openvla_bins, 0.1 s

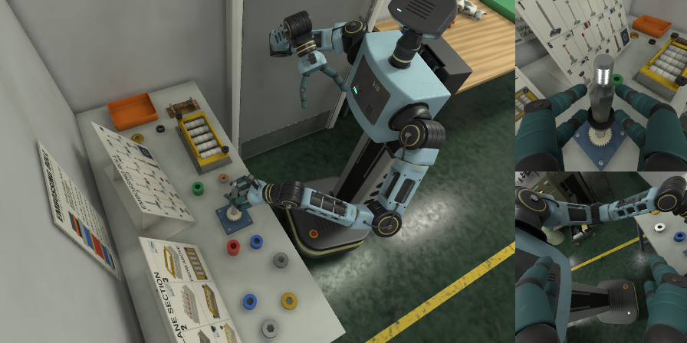R 204 -235 987, 39 90 21, -92 36 18, 112, tips 19 -66 131, 19 66 131, -19 66 131, -19 -66 131. L -82 72 1071, -83 2 56, 33 -78 53, 33, tips 19 24 131, 19 -25 131, -19 -24 131, -19 24 131. Base. Camera 1893, 7 -55 -83

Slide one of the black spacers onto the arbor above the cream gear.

128 128 128 128 128 128 255 128 128 128 128 128 128 128 128 128 128 128 128 127 137 143 128 128 128 74 128 128 128 128 128 128 128 128 128 128 128 128 128 128 128
